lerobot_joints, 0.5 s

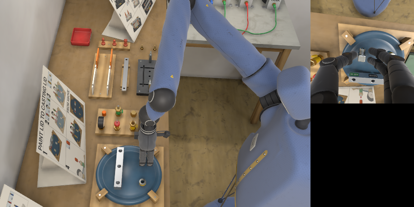R joints 124 19 -108 124 -67 23 92, 564 31 89, 0 0 -100, -22 98 0, 30, tips 0 -26 177, 15 26 178, -15 26 178. Torso joints 499. Base. Camera 467 826 1389, 6 -63 -77, -98 -19 7
{"j1.pos": 124.2, "j2.pos": 18.8, "j3.pos": -107.6, "j4.pos": 124.0, "j5.pos": -66.8, "j6.pos": 23.1, "j7.pos": 92.2, "grip.pos": 20, "thumb_x.pos": 0.0, "thumb_y.pos": -26.1, "thumb_z.pos": 176.7, "index_x.pos": 15.2, "index_y.pos": 26.2, "index_z.pos": 177.8, "middle_x.pos": -15.2, "middle_y.pos": 26.2, "middle_z.pos": 177.8, "t1.pos": 498.9, "forward.pos": 0.0, "left.pos": 0.0, "turn_left.pos": 0.0}

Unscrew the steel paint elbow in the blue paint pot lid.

{"j1.pos": 124.1, "j2.pos": 18.7, "j3.pos": -107.6, "j4.pos": 123.9, "j5.pos": -66.7, "j6.pos": 23.1, "j7.pos": 91.2, "grip.pos": 12, "thumb_x.pos": 0.0, "thumb_y.pos": -22.4, "thumb_z.pos": 175.9, "index_x.pos": 15.2, "index_y.pos": 19.0, "index_z.pos": 177.8, "middle_x.pos": -15.2, "middle_y.pos": 18.9, "middle_z.pos": 177.8, "t1.pos": 498.9, "forward.pos": 0.1, "left.pos": -0.1, "turn_left.pos": 0.0}
